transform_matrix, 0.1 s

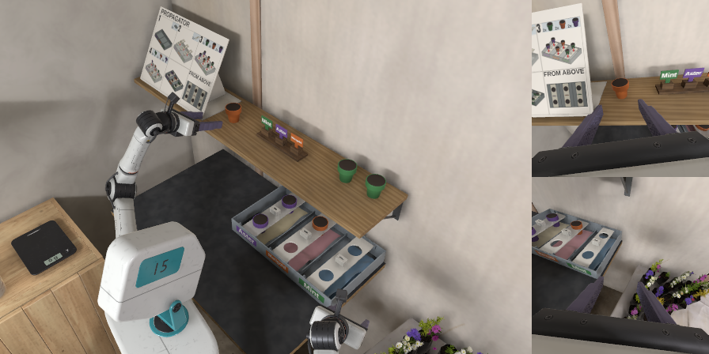R 483 -251 1058, 65 28 -71, 38 -92 0, 77. L 488 492 1290, 87 24 -43, 27 -96 1, 81. Base. Camera -77 -660 2153, 43 61 -66, 82 -57 -1
right matrix: 0.652 0.384 0.653 0.483 0.268 -0.923 0.275 -0.251 0.709 -0.004 -0.705 1.058; gripper: 0.077
left matrix: 0.413 0.271 0.869 0.488 0.125 -0.963 0.241 0.492 0.902 0.009 -0.432 1.290; gripper: 0.081
base: 0.000 0.000 0.000

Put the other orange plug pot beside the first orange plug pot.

right matrix: 0.653 0.385 0.653 0.483 0.268 -0.923 0.275 -0.251 0.709 -0.005 -0.706 1.058
left matrix: 0.407 0.273 0.872 0.523 0.124 -0.962 0.244 0.500 0.905 0.009 -0.425 1.292
